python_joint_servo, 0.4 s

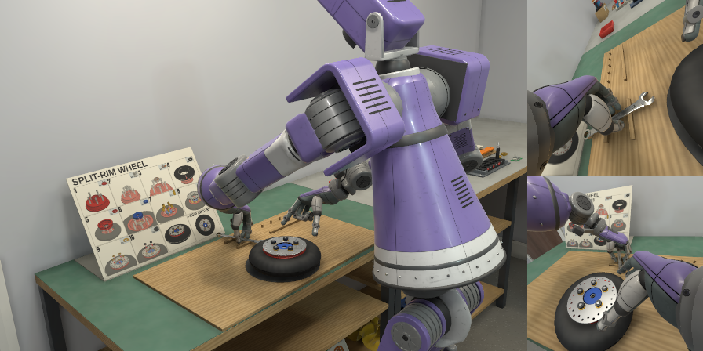R joints 21 50 -48 123 19 -37 79, 356 -57 100, 0 64 -76, 100 0 0, 72, tips 15 -12 123, 15 105 124, 6 43 74, -10 40 66. L joints 68 7 -68 39 87 -49 -58, 554 -14 27, 0 0 -100, -32 95 0, 21, tips 15 -29 124, 24 -65 126, 6 -64 125, -10 -40 66. Torso joints 516. Base. Camera -591 967 709, 69 -65 -31, -70 -71 -5
right.servo_j([0.361, 0.876, -0.836, 2.149, 0.325, -0.649, 1.376])
right.gripper.move(0.072)
right.move_thumb(0.015, -0.012, 0.123)
right.move_index(0.015, 0.105, 0.124)
right.move_middle(0.006, 0.043, 0.074)
right.move_ring(-0.010, 0.040, 0.066)
left.servo_j([1.190, 0.126, -1.182, 0.680, 1.526, -0.851, -1.009])
left.gripper.move(0.021)
left.move_thumb(0.015, -0.029, 0.124)
left.move_index(0.024, -0.065, 0.126)
left.move_middle(0.006, -0.064, 0.125)
left.move_ring(-0.010, -0.040, 0.066)
torso.move(0.516)
base.move(0.000, 0.000, 0.000)

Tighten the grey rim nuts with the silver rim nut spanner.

right.move_thumb(0.015, -0.012, 0.122)
right.move_index(0.015, 0.106, 0.123)
right.move_middle(0.006, 0.043, 0.073)
right.move_ring(-0.010, 0.040, 0.065)
left.servo_j([1.189, 0.121, -1.181, 0.671, 1.526, -0.847, -1.016])
left.gripper.move(0.011)
left.move_thumb(0.015, -0.034, 0.124)
left.move_index(0.024, -0.058, 0.126)
left.move_middle(0.006, -0.059, 0.125)
left.move_ring(-0.010, -0.041, 0.066)
